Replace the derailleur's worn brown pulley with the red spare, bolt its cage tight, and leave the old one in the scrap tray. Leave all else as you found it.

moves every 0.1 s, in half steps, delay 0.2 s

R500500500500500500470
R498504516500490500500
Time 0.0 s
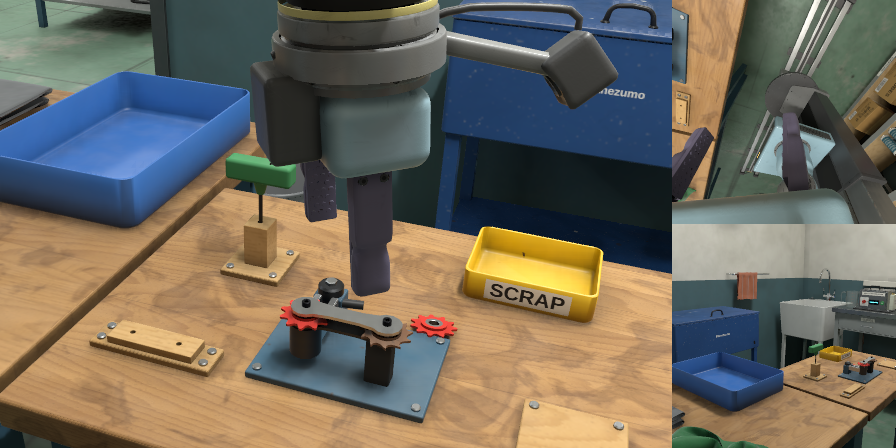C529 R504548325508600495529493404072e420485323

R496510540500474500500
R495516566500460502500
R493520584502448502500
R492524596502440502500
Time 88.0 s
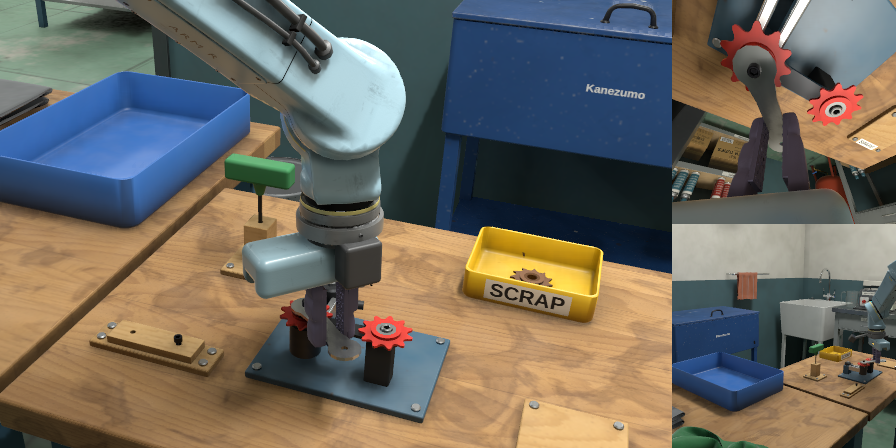C529 R504600383504600494589500545015e440504356

R515498514500454500500e519504488
R516500518500448500500e519506490
R514498520500450500500
R512498519500454500500
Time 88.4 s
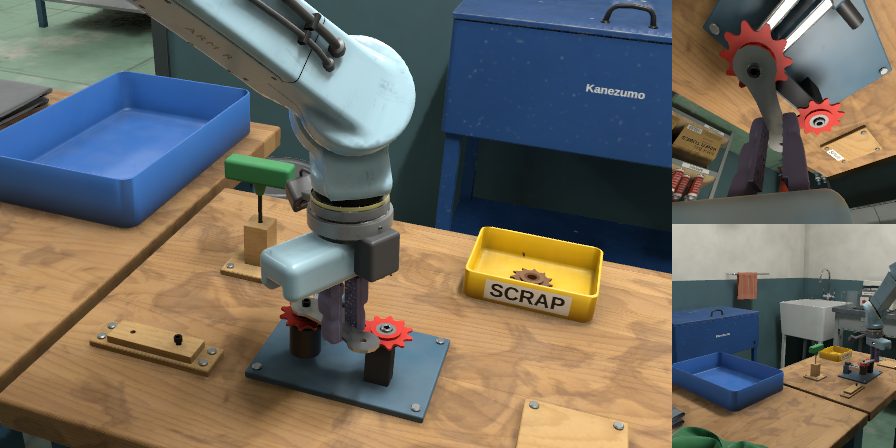C529 R506600385505600494572500569015e443505354

R508500517502458500500
R507502513504468504500
R503504510505478511500
R501506506507488513500
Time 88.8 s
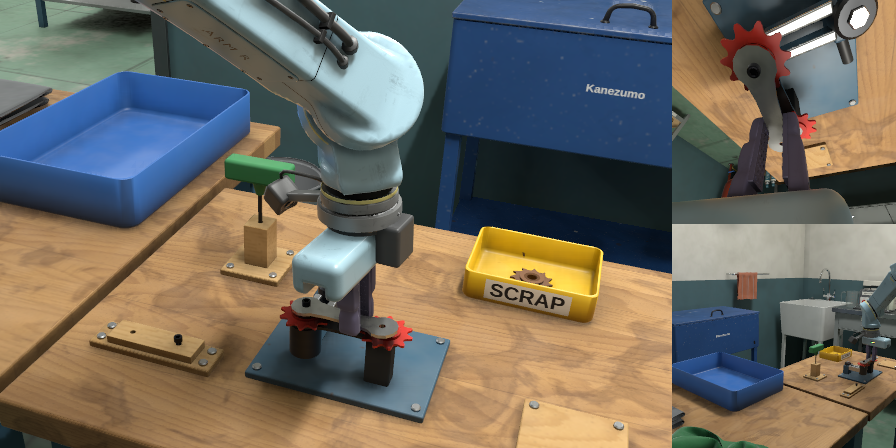C529 R508600389506600497545500589015e447506353

R502506504507494513500
R502506504505494511500
R502506504502492504500
R502506504500492500500
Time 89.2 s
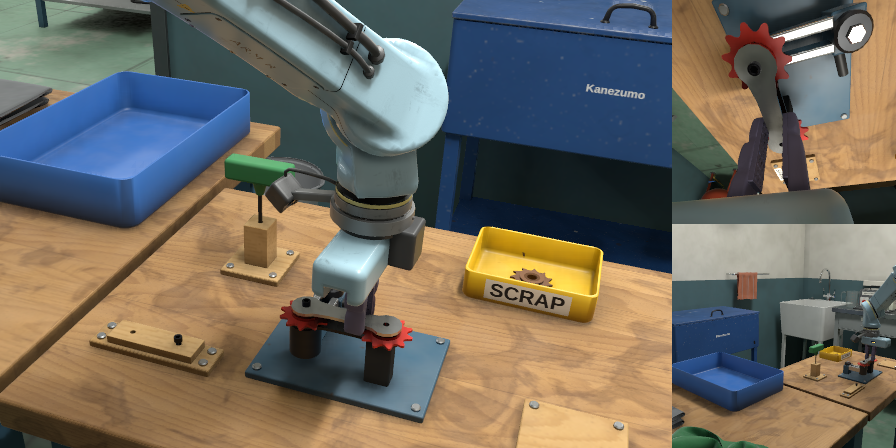C529 R509600390497600501536500593015e451508351

R502504504500492500500
R502502504500492500500
R501502506500492500500
hold
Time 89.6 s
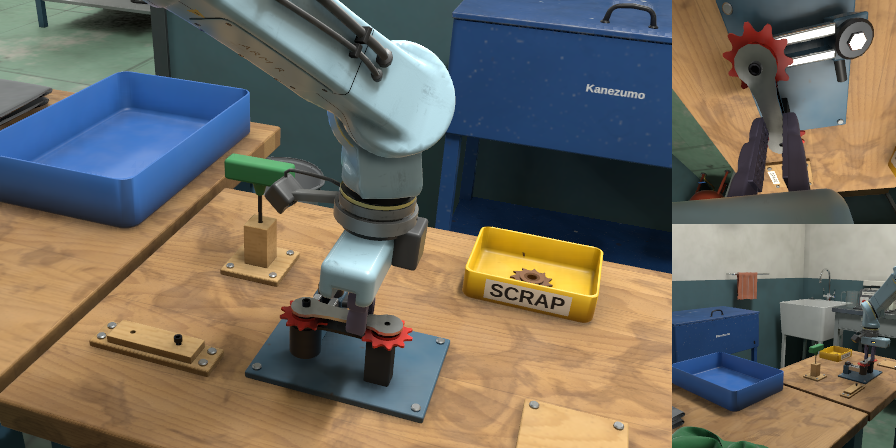C529 R509601391495600501531501595015e453509351

R501502506502494498500
hold
hold
R502502502500504498500
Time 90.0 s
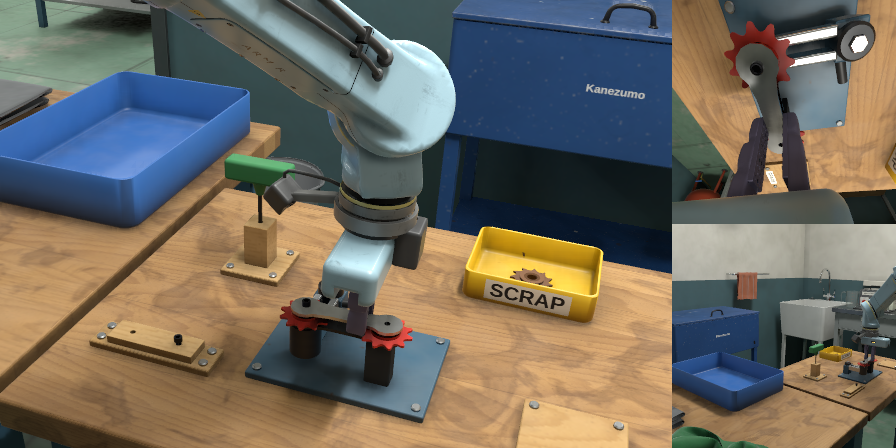C529 R509601391495600501529501596015e453509351

R502500500500510496500
R500500500501508494500
R500500500499504494515
R500500500
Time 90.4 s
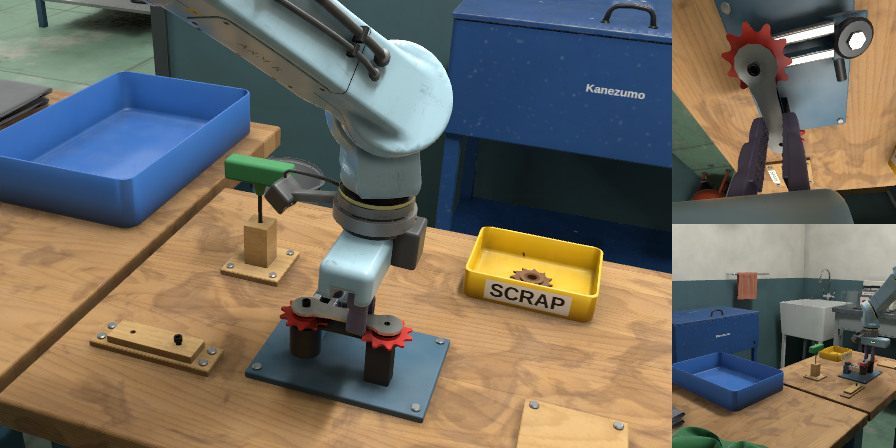C529 R509601391497600501532500595015e452508351

hold
hold
hold
R502500502
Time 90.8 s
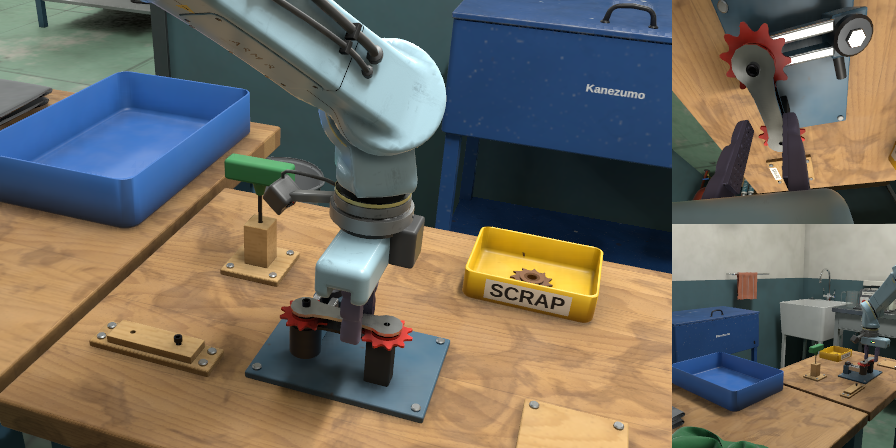C529 R509600391499600500533500594030e451508351

R502496504
R495478506500496500500
R485460504500488500500
R455464505500464500500
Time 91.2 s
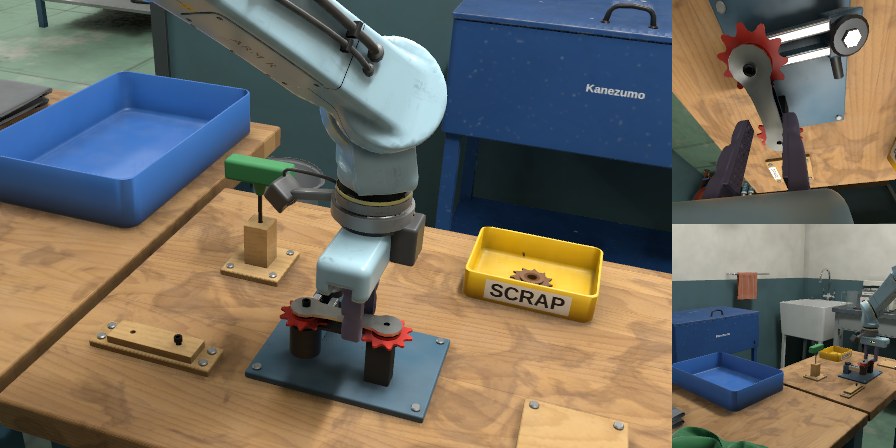C529 R509600391499600500533500594030e451508352

R424480510500438500487
R412498513500426500500
R414516513500428500500
R414530511500428500500
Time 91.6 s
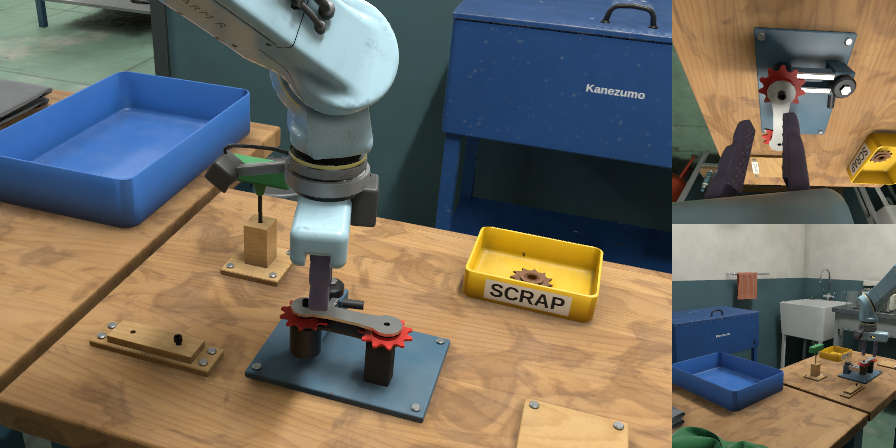C529 R497593393499600500500500600025e445502348

R417536509500432498500
R417540509500432498500
R421540507500434500500
R433534507500442500500
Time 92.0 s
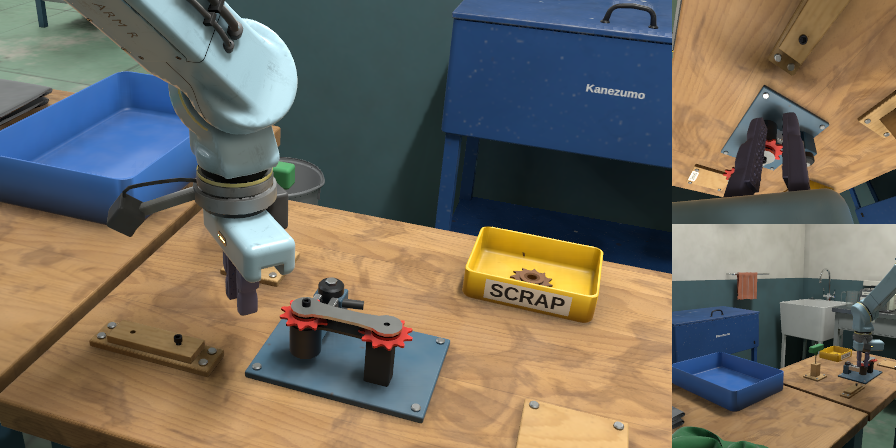C529 R478600395500600500447500585017e439498346

R451524505500456500500
R472514503500476500500
hold
R498500500
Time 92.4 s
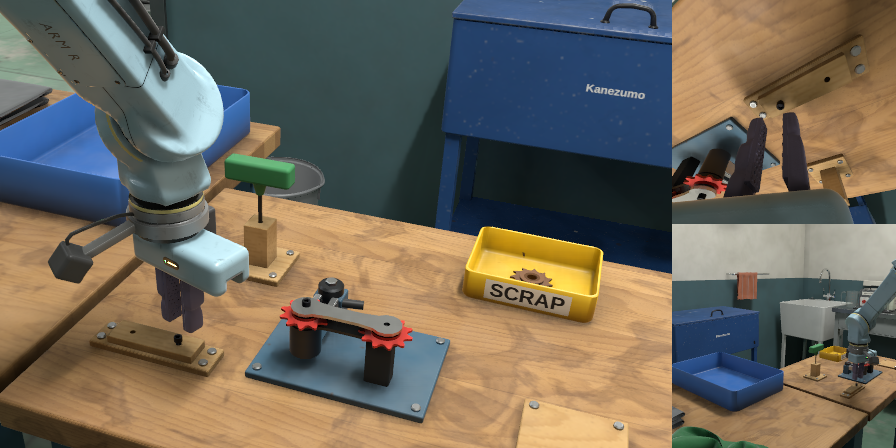C529 R465607397500600500419500558017e437498347

hold
R500502500
R502506500
R500512500
R500514500
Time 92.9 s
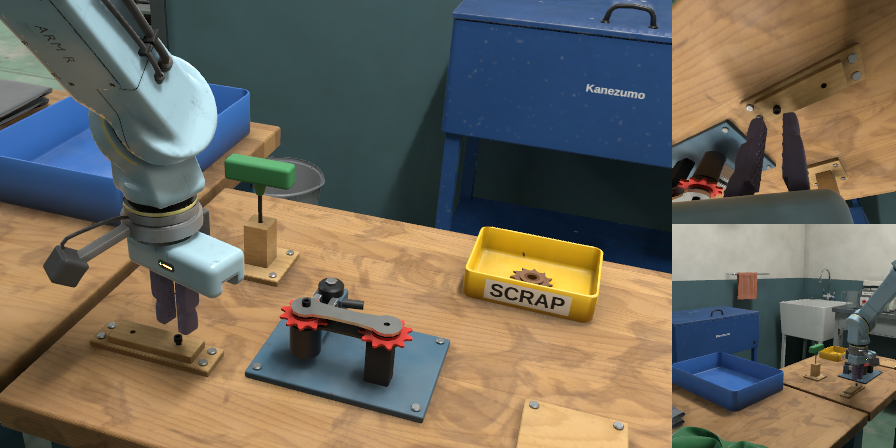C529 R464607397500600500418500558017e437498347

R500514500
R500514498
R500512498
R502508498
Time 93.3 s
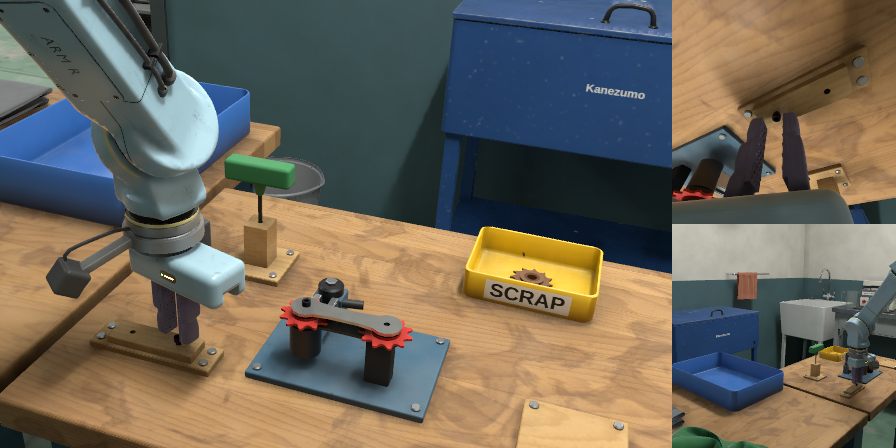C529 R464610397500600500418500558017e438499349

R504502498
hold
hold
R500500500500500500483
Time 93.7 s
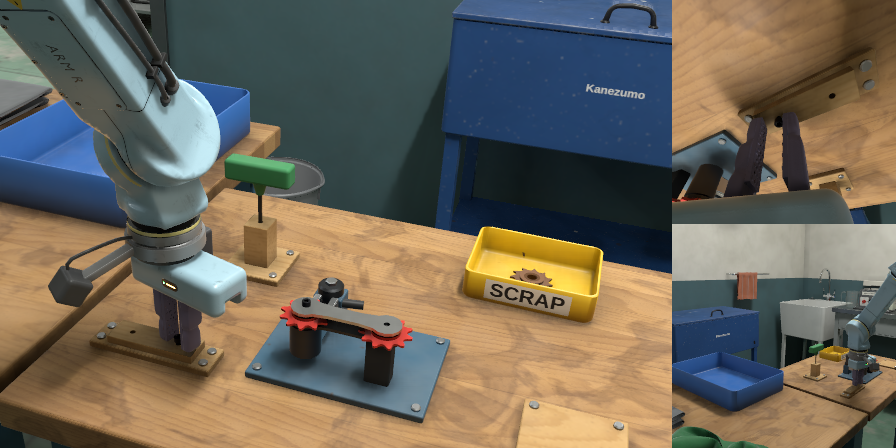C529 R465612396500600500418500558017e438500349

hold
hold
hold
hold
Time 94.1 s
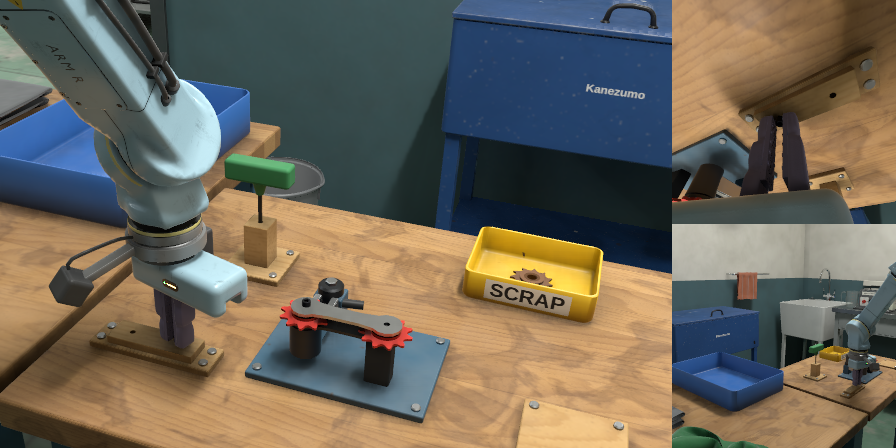C529 R465612396500600500418500558007e439500349

hold
hold
R500498500
R500496500
R500496500
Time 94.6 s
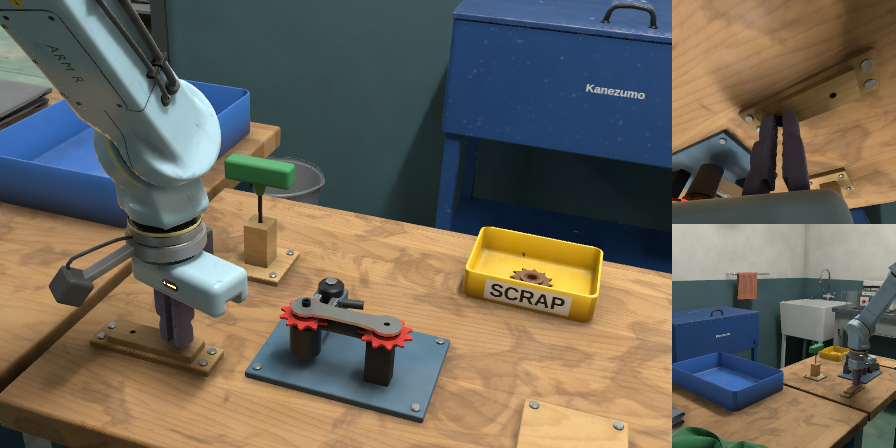C529 R465612396500600500418500558007e439500349

hold
hold
R500490500
R504478498500494500500
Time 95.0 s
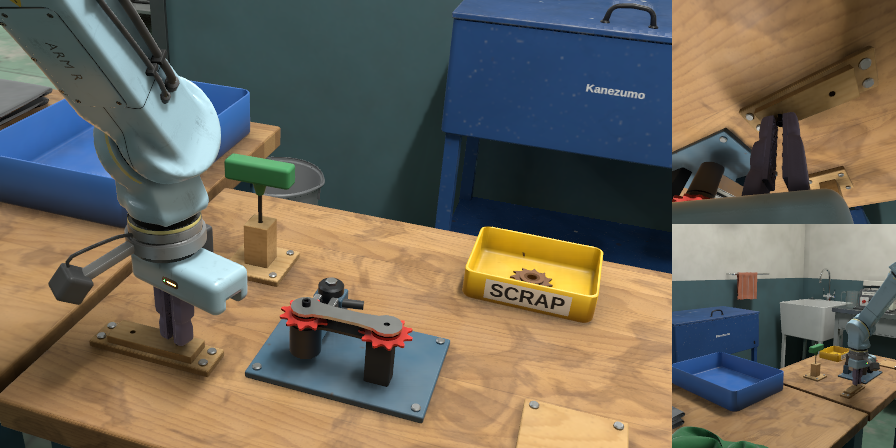C529 R465611396500600500418500558007e438499349

R529462493500466500500
R554454488500436502500
R566456485500422502500
R570460486500418500500
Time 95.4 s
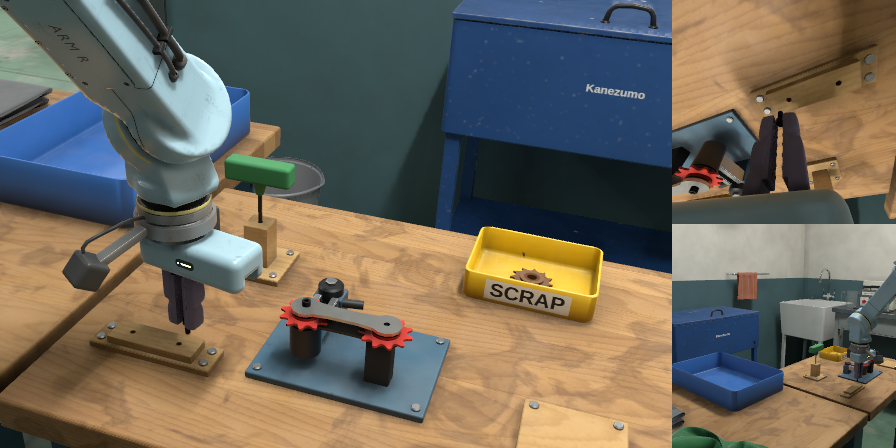C529 R469605395500600500409500542007e439498346

R570462486500416500500e542506462
R570464486502416500500
R570468486502418500500
R570476486500418500500
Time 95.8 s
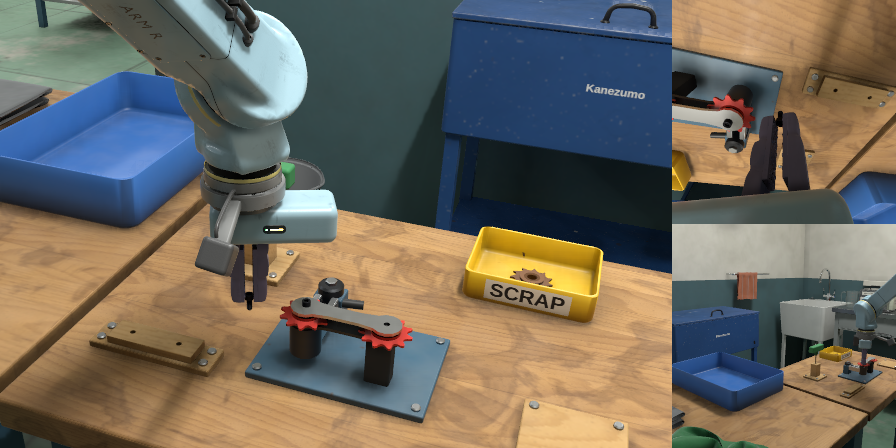C529 R485596392500600499402500481007e447498337

R572486486500414500500e551526471
R574496486500414500500e559532472
R576504484500414500500
R566506487502424500500
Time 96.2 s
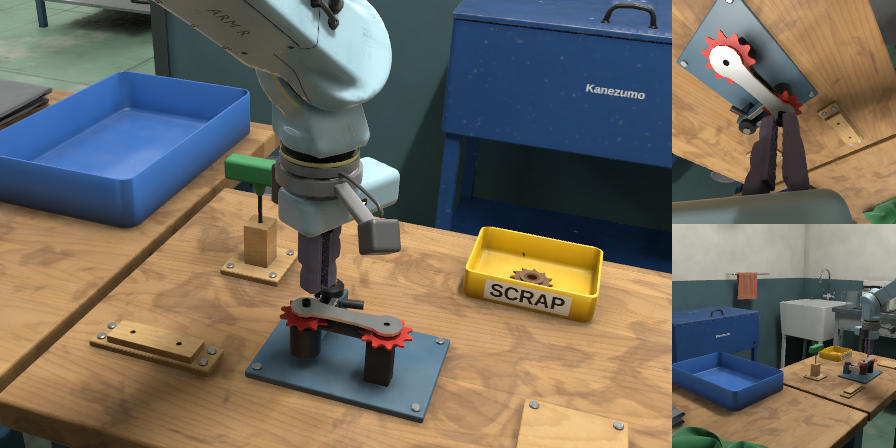C529 R500592389500600500433500426007e457502331

R551506490502438500500
R531504495500462500500
hold
hold
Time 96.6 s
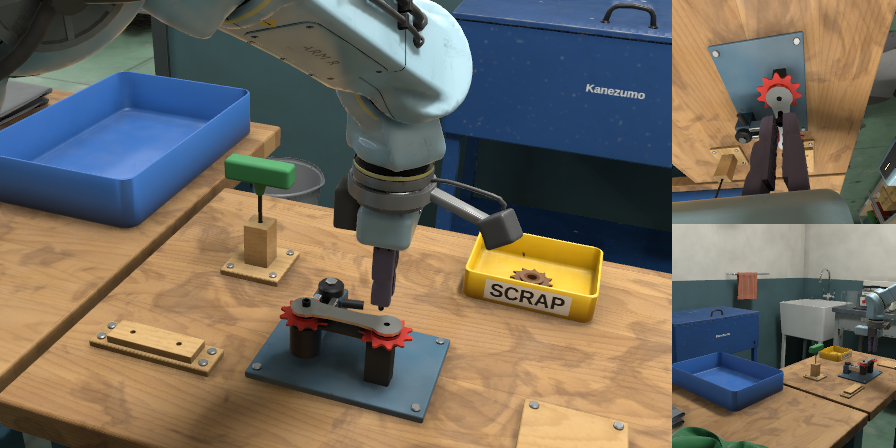C529 R513593386500600500478500402007e468509327

hold
R500510498
R500518498
R500516498
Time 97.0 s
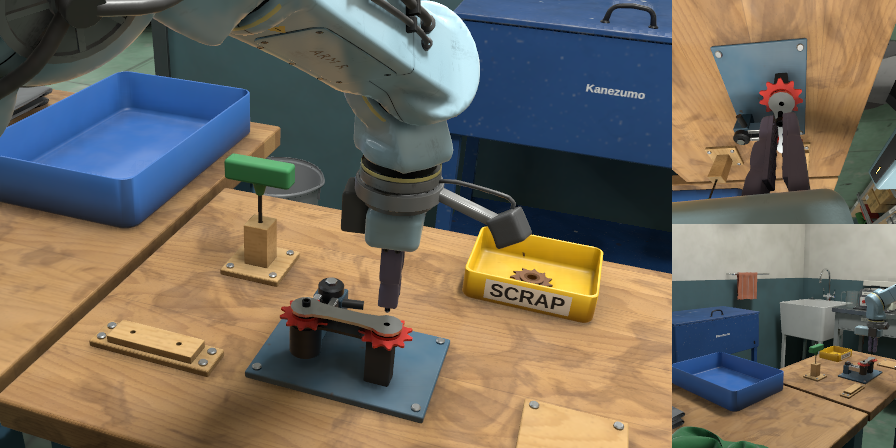C529 R514593386500600500481500402007e469510327

R500510500
R500506500
R500506500
R500506500
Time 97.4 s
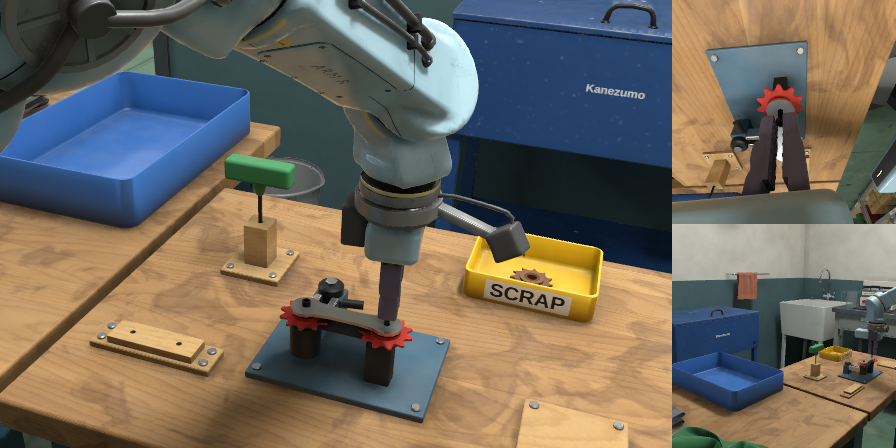C529 R514596386500600500481500402007e470511327

R500508500
R500508500
R500506500
R500504500
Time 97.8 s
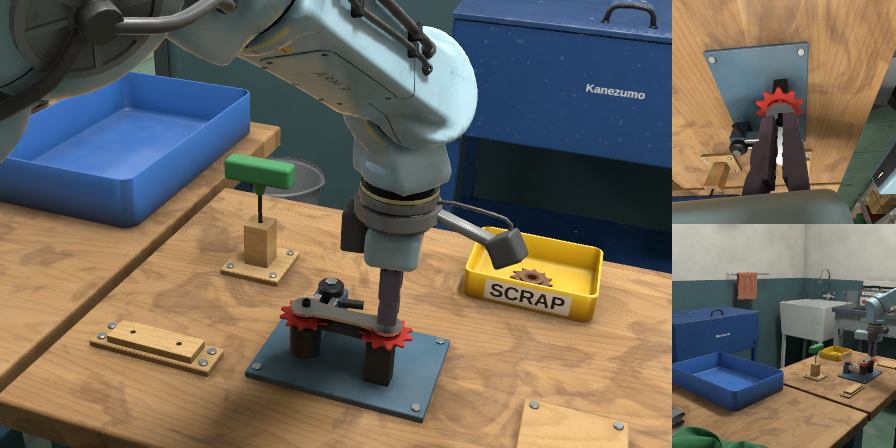C529 R514598386500600500481500402007e470511327

hold
hold
R498502500500544500500
R496502500500590500500
R496502502500606500500
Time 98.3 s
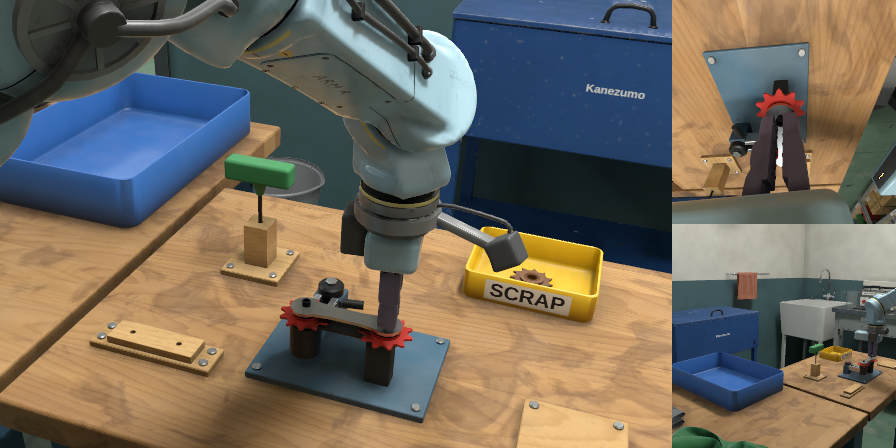C529 R514598386500600500481500402007e470512327

R496502502498606500500
R498502502498606500500
R498502504500604500500
R498502504500608500500e483496522
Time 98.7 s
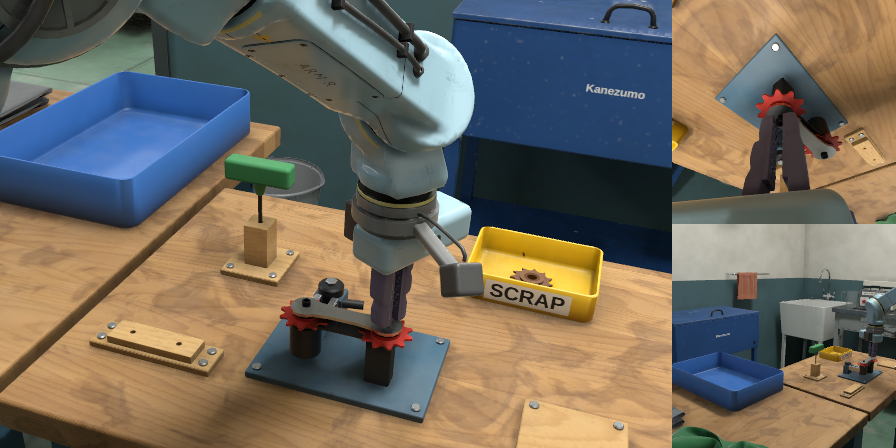C529 R513598386500600500419500441007e466509332

R500502504498610500500
R500502504498608500500
R502502504500612500500
R502502504500612500500
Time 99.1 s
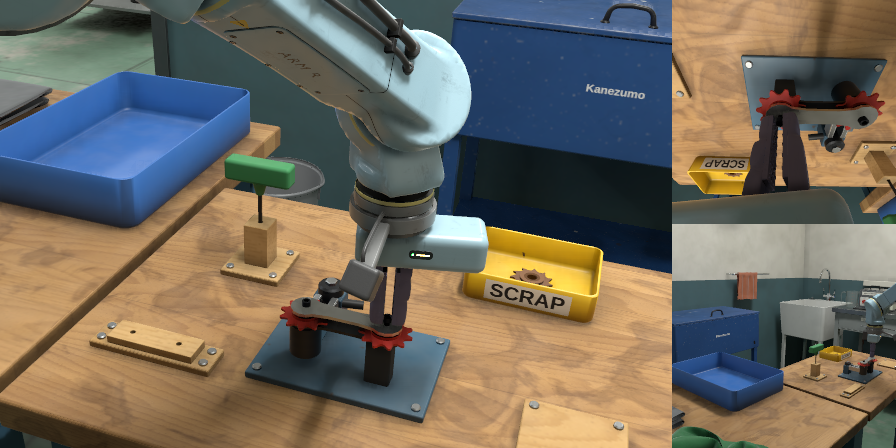C529 R513598387500600500402500518007e462508337

R504502502500614502500
R504502502500610502500
R504502502500612500500
R504502500500614500500
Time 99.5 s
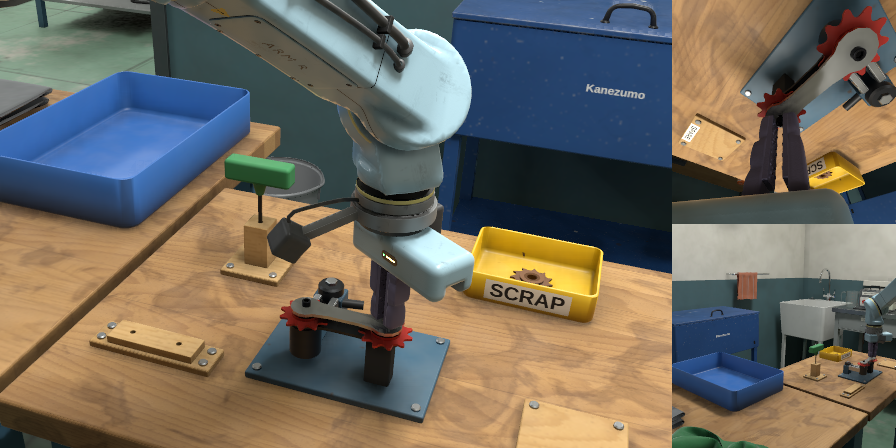C529 R514598388500600500451500587007e457508343

R504502500498614500500
R504502498498618500500e487506527
R504504496500618500500
R504504496502616500500
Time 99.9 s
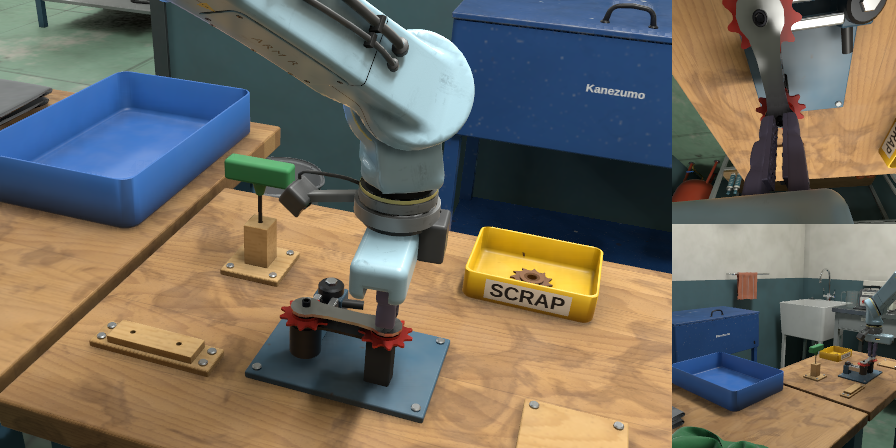C529 R514598388500600500535500594007e453508350

R502504496500618500500
R502504496500616500500
R501504494500616500500
R501504494500616500500
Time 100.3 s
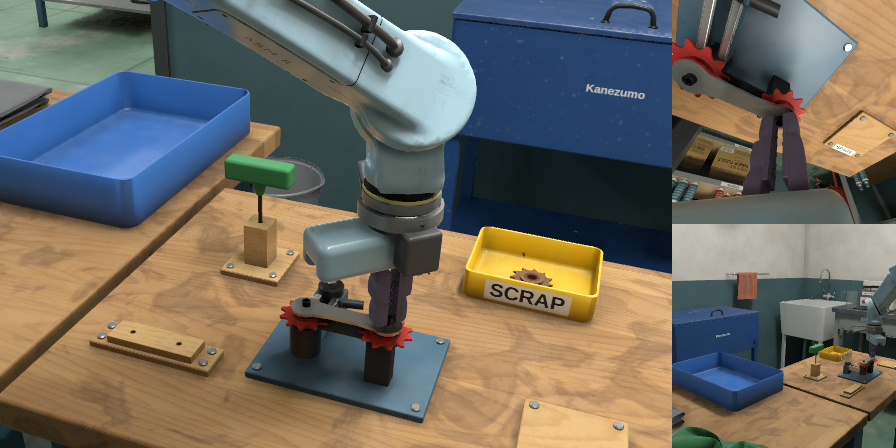C529 R515598387500600500595500531007e449510356

R499504494500616500500
R499504494500606500500
R498502496498560500500
R500502498498520500500
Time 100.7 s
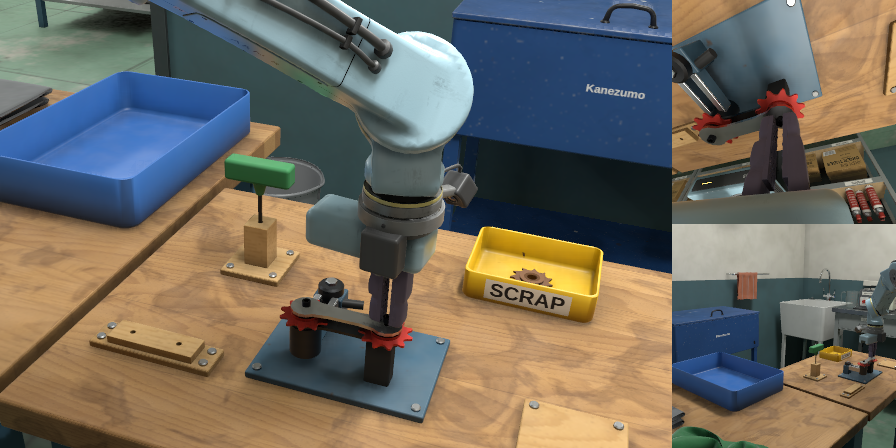C529 R515598387500600500583500445007e444512364

hold
R500502498500500500500
hold
R500502498500500500510
R500502498500500502509
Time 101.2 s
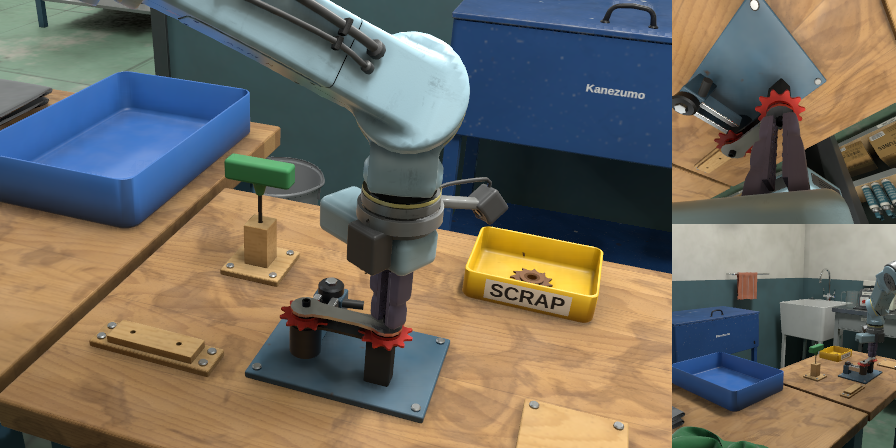C529 R515598386501600500565500424007e442514367

R502500498500488502500
R504498502500444500500
R504498502500402500500
R504500504500384500500
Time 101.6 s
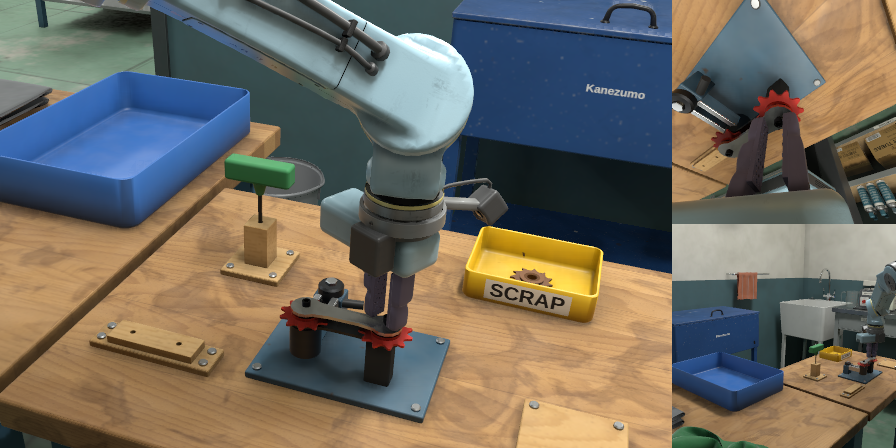C529 R515598386500600500572500430016e443514366

R501500506500384500500
R499500506500384500500
R499500506500384500500
R497500506500382500500e524490462
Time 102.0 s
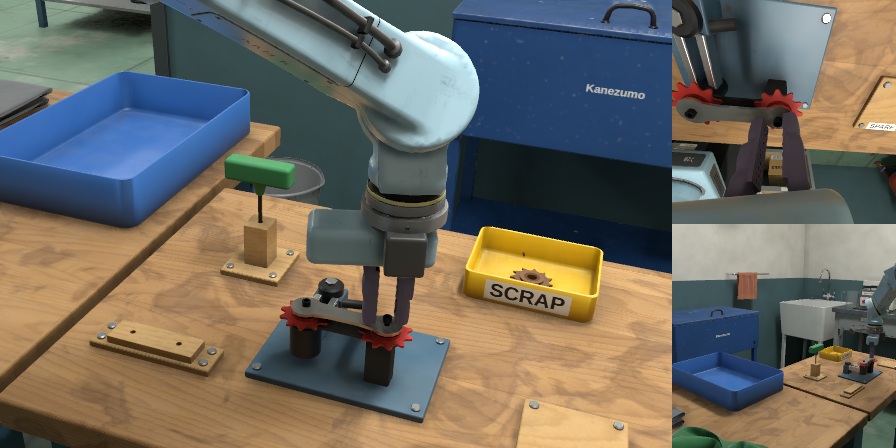C529 R515598387500600500600500509016e448511360

R496500504500384500500
R496500504500384500500
R496500504500386500500
R494500501500382500500
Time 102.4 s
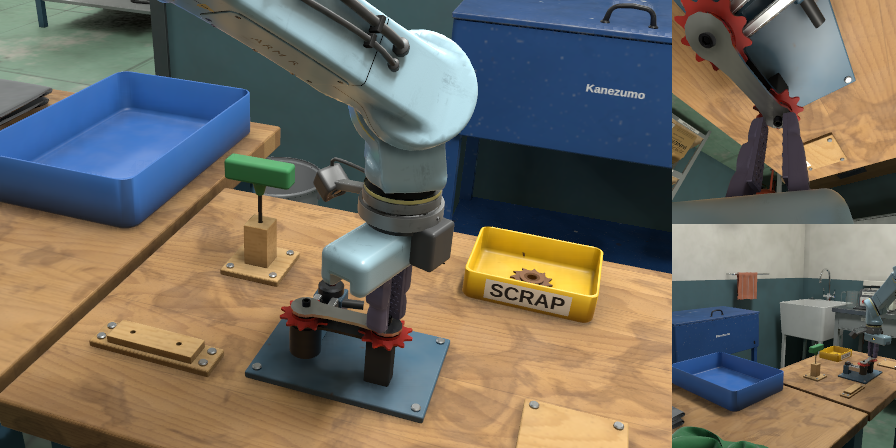C529 R515598388500600500554500584016e453509352

R494500499500384500500
R494500499500386500500
R494500497500388502500
R494500495500392500500
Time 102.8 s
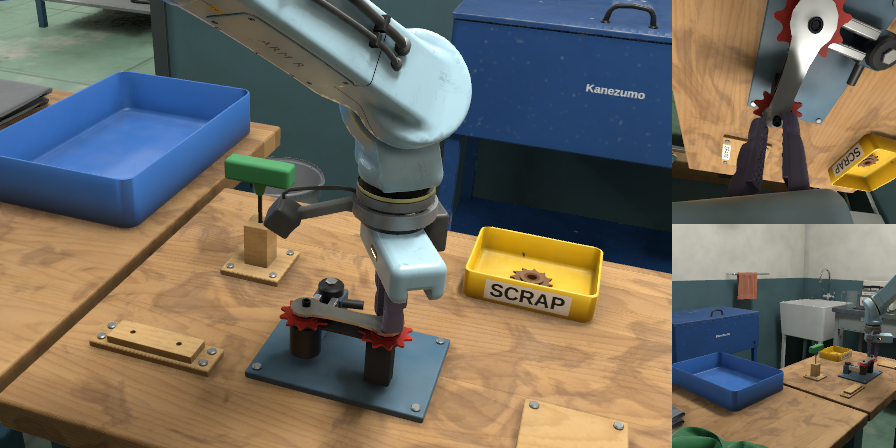C529 R514598389501600500468500595016e456508346

R496500496500388500500
R497500494500388500500
R499502494500388500500
R501500494500390500500
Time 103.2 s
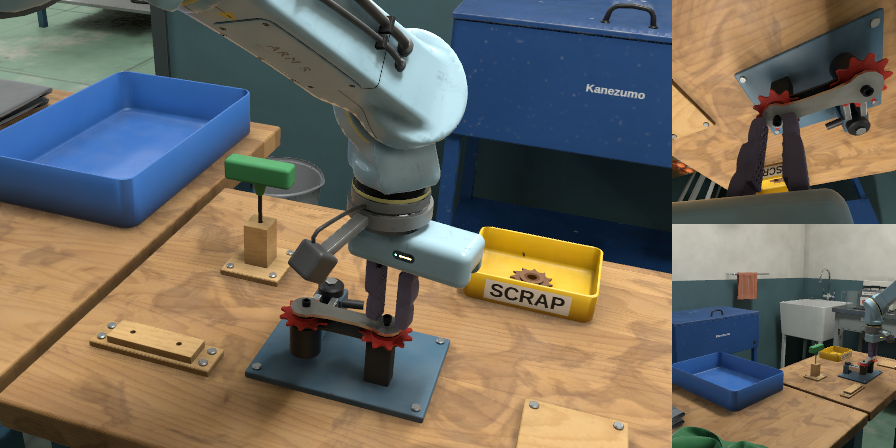C529 R513598388500600500408500539016e460508340

R501500494500390500500e524508466
R503500494500394500500
R503500494500396500500
R502500498500394502500
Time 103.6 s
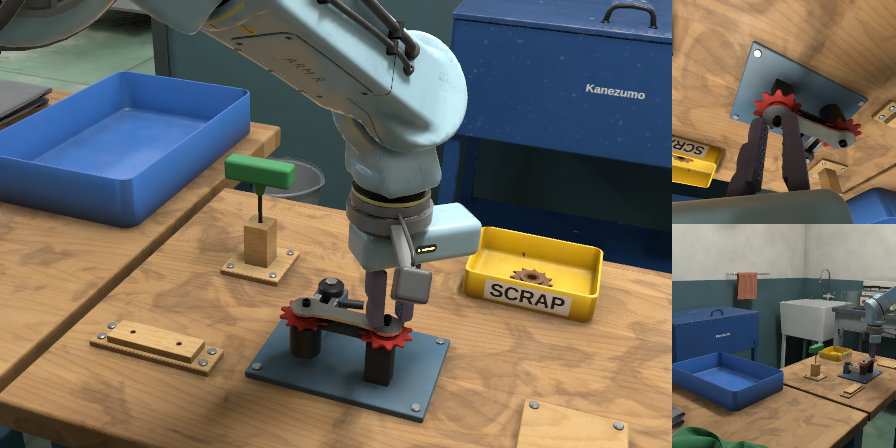C529 R513598386500600500409500458016e464509333

R504500496500396502500
R506500497502408500500
R504500500502448500500
R502500504500484500484
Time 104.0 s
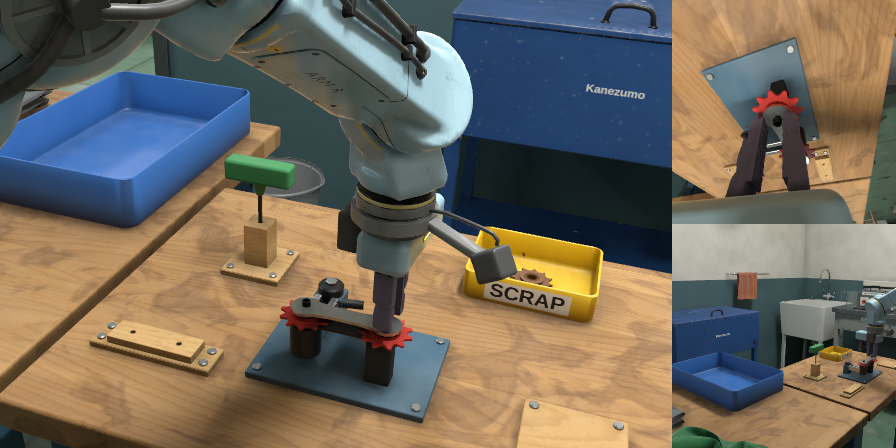C529 R514598386500600500467500406016e469511328

hold
hold
R500500500
hold
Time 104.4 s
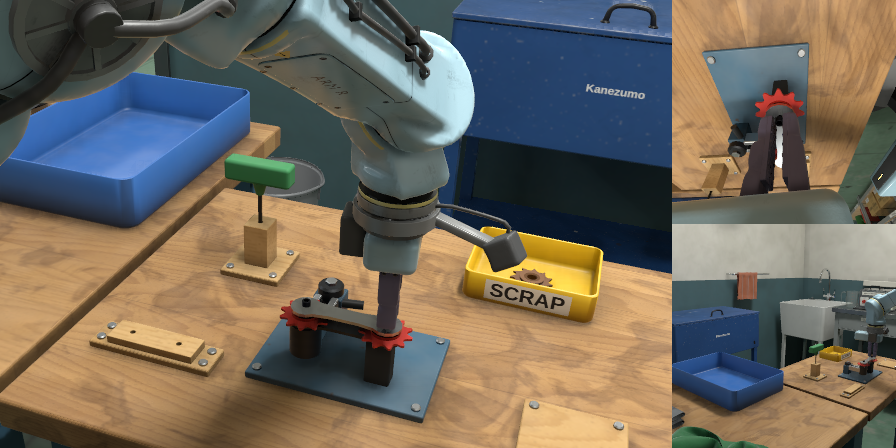C529 R514598386500600500481500402008e470512327

hold
R500500498500514500500
R498502500500554500500
R498502500500590500500
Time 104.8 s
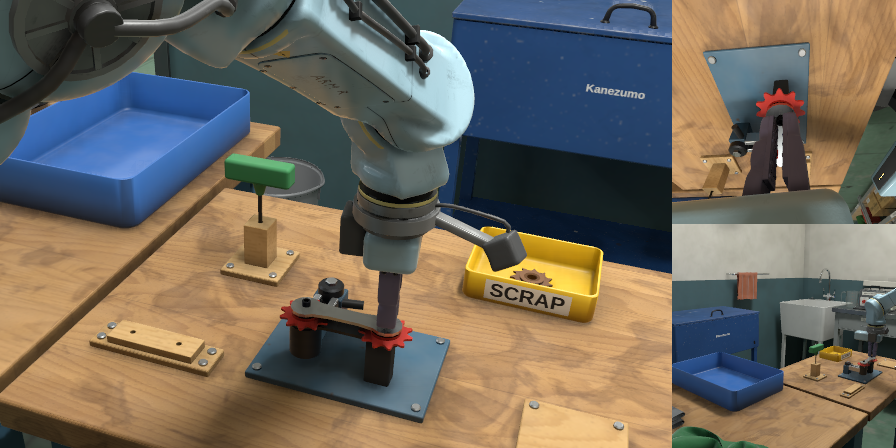C529 R514598386500600500480500402006e470512327

R496502502500606500500
R496502502500608500500
R498502502498608502500
R498502502498606502500e485496523
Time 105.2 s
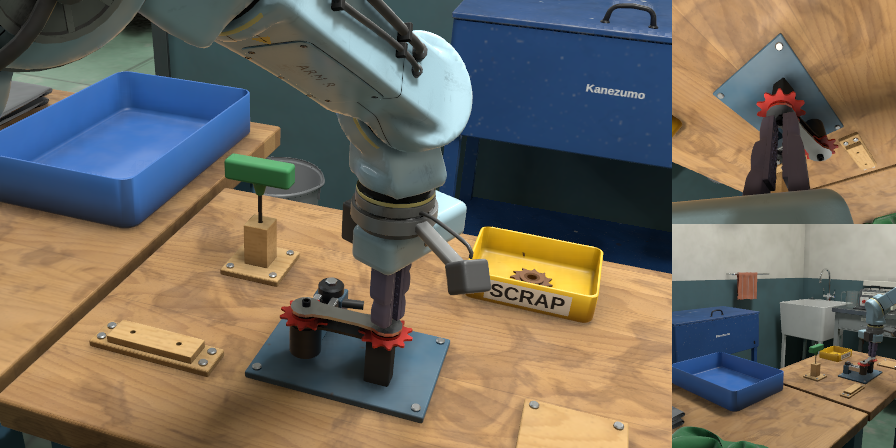C529 R513598387501600501423501436006e467510331

R498502504500610500500
R500502504500610500500
R500502504498608502500
R500502504498610500500
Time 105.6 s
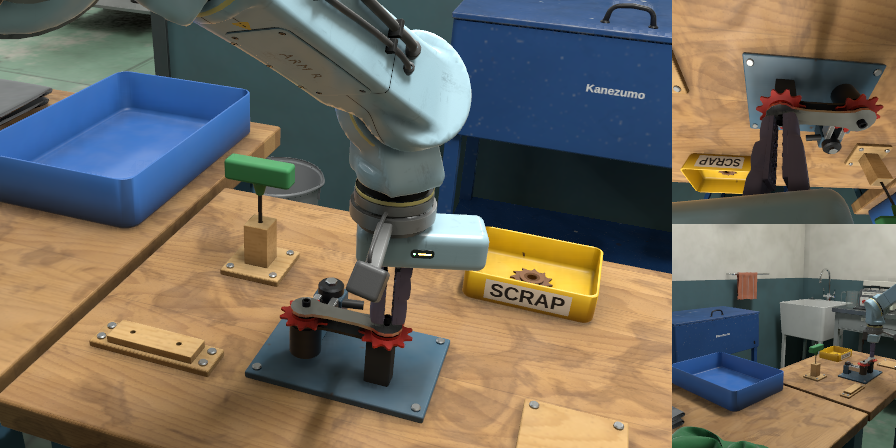C529 R513598387500600500401500513006e463508336

R502502504500610500500
R502502502500614500500
R502502502500612500500
R504502502500610500500
